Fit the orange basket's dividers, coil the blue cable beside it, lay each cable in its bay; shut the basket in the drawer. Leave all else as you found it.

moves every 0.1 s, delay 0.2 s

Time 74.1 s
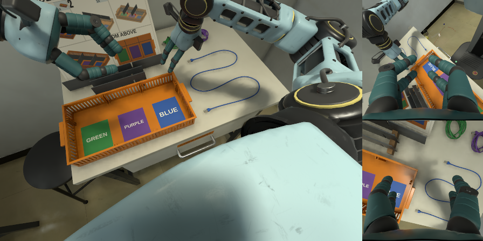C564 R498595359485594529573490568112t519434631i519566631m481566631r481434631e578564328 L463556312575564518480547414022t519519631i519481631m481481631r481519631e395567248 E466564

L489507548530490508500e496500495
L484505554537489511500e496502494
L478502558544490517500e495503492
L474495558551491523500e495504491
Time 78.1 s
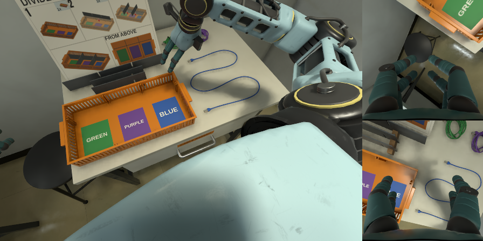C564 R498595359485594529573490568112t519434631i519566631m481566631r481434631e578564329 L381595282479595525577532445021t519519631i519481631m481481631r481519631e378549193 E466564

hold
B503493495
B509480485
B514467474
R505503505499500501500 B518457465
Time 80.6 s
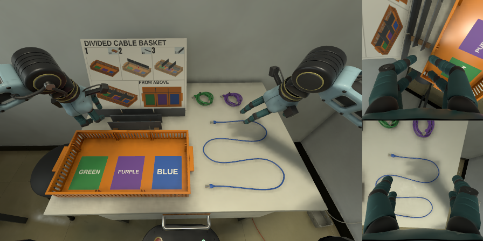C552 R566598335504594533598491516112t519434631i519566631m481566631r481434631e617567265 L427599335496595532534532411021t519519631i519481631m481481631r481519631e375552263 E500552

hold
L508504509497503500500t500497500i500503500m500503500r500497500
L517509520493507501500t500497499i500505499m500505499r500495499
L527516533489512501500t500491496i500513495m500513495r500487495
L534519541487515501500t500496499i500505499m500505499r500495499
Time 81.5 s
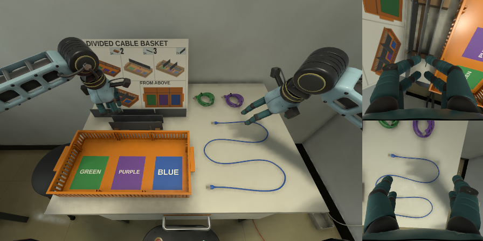C552 R566598335504594533598491516112t519434631i519566631m481566631r481434631e616567265 L442608354500599511512511401012t519515631i519486630m481486630r481514630e394556288 E500552

L522527524494510500500
L510524511498505500500
L502515502
L499507499
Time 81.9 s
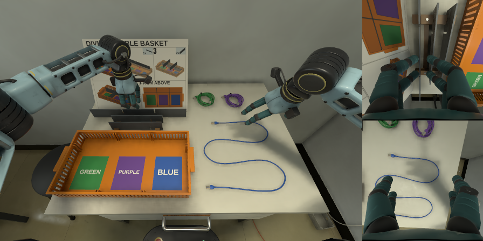C552 R566598335504594533598491516112t519434631i519566631m481566631r481434631e616567264 L450616363500600499500499400015t519516631i519484631m481484631r481516631e410559298 E500552

hold
hold
hold
L500507500
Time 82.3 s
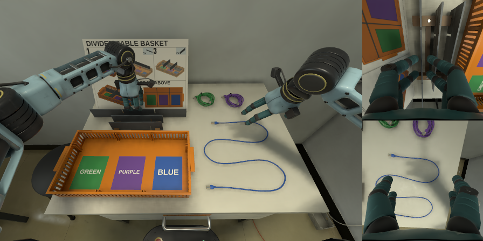C552 R566598335504594533598491516112t519434631i519566631m481566631r481434631e616567265 L451619363500600500499500400015t519516631i519484631m481484631r481516631e411560298 E500552

L500514500500499500500
L500520501
L500520500500498500500
L500513500
hold
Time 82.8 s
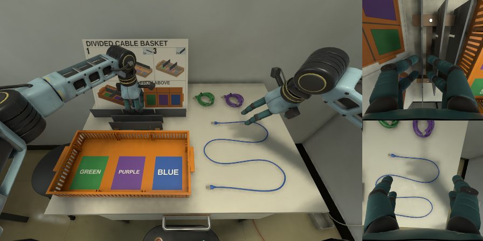C552 R566598335504594533598491516112t519434631i519566631m481566631r481434631e616567265 L451624364500600500500500400015t519516631i519484631m481484631r481516631e412562298 E500552

hold
hold
Lt500495500i500505500m500505500r500495500
hold
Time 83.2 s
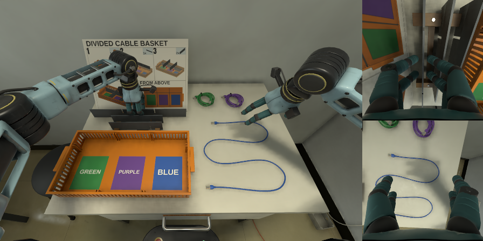C552 R566598335504594533598491516112t519434631i519566631m481566631r481434631e616567265 L451627364500600500501500400015t519516631i519484631m481484631r481516631e412563298 E500552

Lt500495500i500505500m500505500r500495500
Lt500495500i500505500m500505500r500495500
Lt500495500i500505500m500505500r500495500
Lt500495500i500505500m500505500r500495500
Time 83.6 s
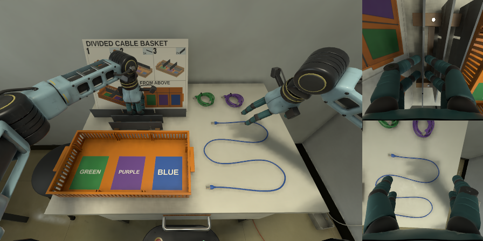C552 R566598335504594533598491516112t519434631i519566631m481566631r481434631e616567265 L451627364500600500501500400004t519510631i519489631m481489631r481511631e412563298 E500552

Lt500500499i500503500m500503500r500495500
Lt500491495i500514493m500514493r500487493
Lt500481489i500528482m500528482r500473483
L499494499t500474484i500536472m500537472r500464472
L499486499t500476485m500535473r500466473
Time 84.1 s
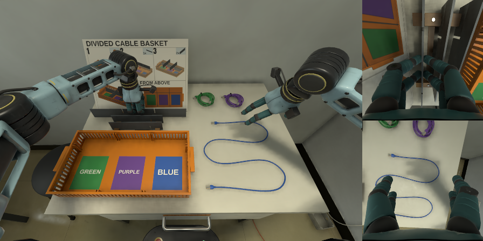C552 R566598335504594533598491516112t519434631i519566631m481566631r481434631e616567265 L451627364500600500501500400000t519506630i519493631m481493631r481506631e412563298 E500552

L499477498
L499471498
L500461498
L500454496
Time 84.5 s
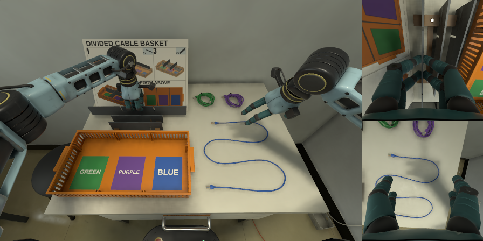C552 R566598335504594533598491516112t519434631i519566631m481566631r481434631e616567265 L451620364500600500501500400000t519506630i519494631m481493631r481506630e411560298 E500552

L500456483
L500466466500501500500
L499481449500501499500
L499492439
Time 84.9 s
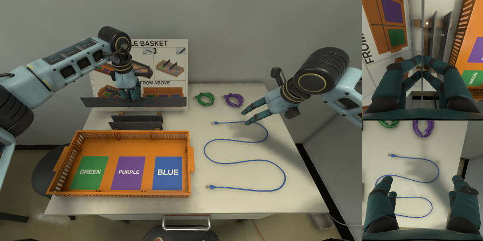C552 R566598335503594533598491516112t519434631i519566631m481566631r481434631e616567264 L451606359500600501501501400000t519506630i519494631m481493631r481506630e406554296 E500552

L499500433499500498500
L500503432
L500507435498501498500
L500510442e478502477
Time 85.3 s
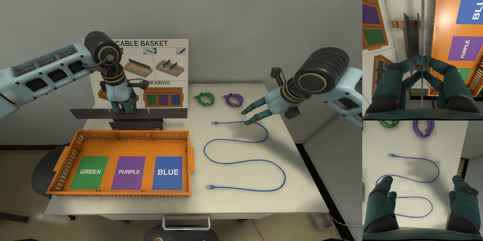C552 R566598335503594533598491516112t519434631i519566631m481566631r481434631e617567265 L451604337502600502500502400000t519506630i519494631m481493631r481506630e392555286 E500552

L500514461e485501484
L500515480e494502493
L500511493e500504499
L500505498
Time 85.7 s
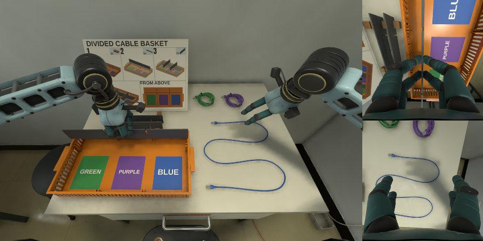C552 R566598335503594533598491516112t519434631i519566631m481566631r481434631e616567265 L451609322502600501499501400000t519506630i519494631m481493631r481506630e386556280 E500552

hold
hold
hold
hold
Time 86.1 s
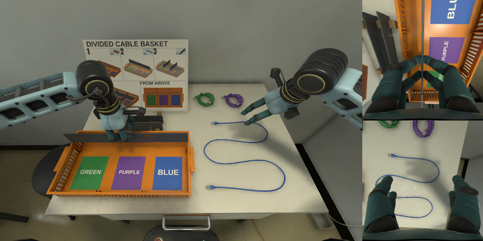C552 R566599335504594533598491516112t519434631i519566631m481566631r481434631e616567265 L451610322503600500499500400000t519506630i519494631m481493631r481506630e386557280 E500552

L500500499
L500502499501500500500
L501504499
L501506499502500500500
L501506499503500500500
L501506498503500500500
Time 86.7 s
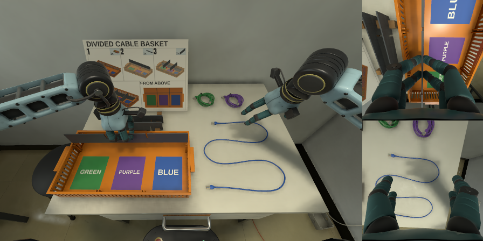C552 R566599335504594533598491516112t519434631i519566631m481566631r481434631e616567265 L451611322503600501499501400000t519506630i519494631m481493631r481506630e386558279 E500552

L500505498t500478487m500535473
L500504498501499500500
L499502498
L499501498
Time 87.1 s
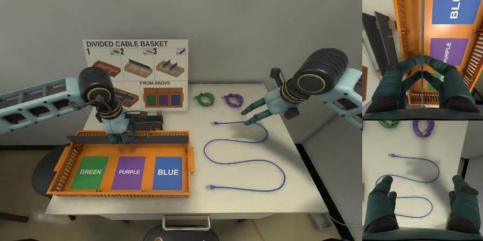C552 R566599335504594533598491516112t519434631i519566631m481566631r481434631e616567265 L452614322503600504500504400000t519506630i519494630m481493631r481506630e385558279 E500552

L499500498500500499500
L500500499
L500501500
hold
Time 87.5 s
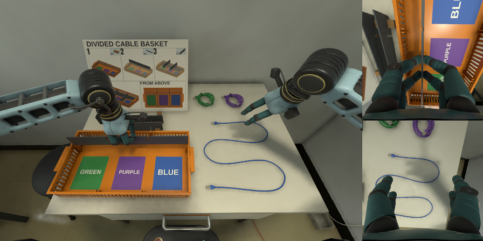C552 R566599335504594533598491516112t519434631i519566631m481566631r481434631e616567265 L451614321503600504500504400000t519506630i519494630m481493631r481506630e385558278 E500552

L499501500500501499500
L498501499501500499500
L496502499
L496502499
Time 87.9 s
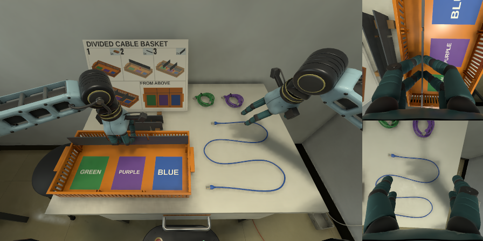C552 R566599335504594533598491516112t519434631i519566631m481566631r481434631e616567265 L451615322504600504500504400000t519506630i519494630m481493631r481506630e385559278 E500552

L497502499
L499502500500500501500
L500502499500500502500
L500502499
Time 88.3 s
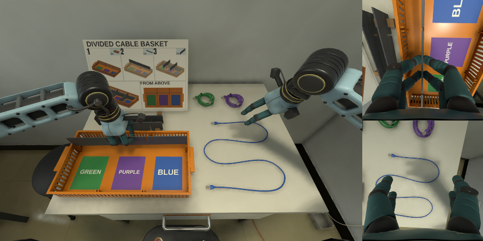C552 R566599335504594533598491516112t519434631i519566631m481566631r481434631e616567265 L450616322504600505500505400000t519506630i519494630m481493631r481506630e384559277 E500552

L500501498
L500501497500501501500
hold
L500500499500500501500
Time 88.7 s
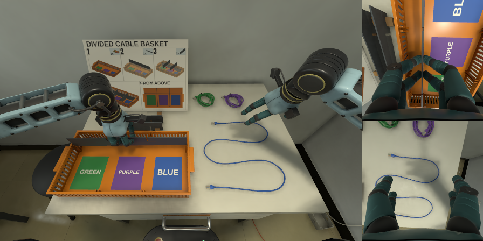C552 R566599335504594533598491516112t519434631i519566631m481566631r481434631e616567265 L450617321502600504500504400000t519506630i519494630m481493631r481506630e384559278 E500552

L500500501
L500501501500499501500
L500502500
L501503499500500501500
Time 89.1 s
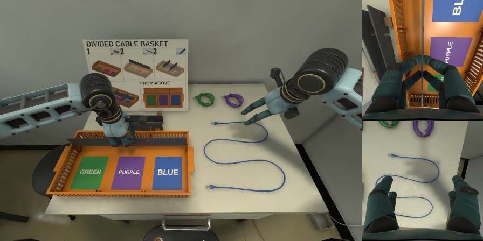C552 R566599335504594533598491516112t519434631i519566631m481566631r481434631e616567265 L450617322501600504500504400000t519506630i519494630m481493631r481506630e385559278 E500552

L501503499
L501504499
L500505499i500535472m500535472
L500506498
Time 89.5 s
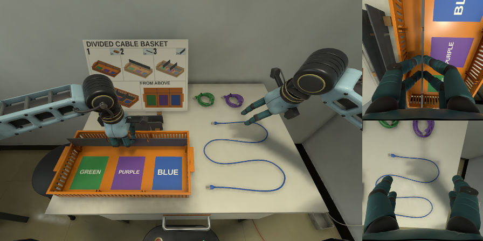C552 R566599335504594533598491516112t519434631i519566631m481566631r481434631e616567265 L451618322500600504500504400000t519506630i519494630m481493631r481506630e386560279 E500552

L500506498
L500507498
L500507499
L500506499
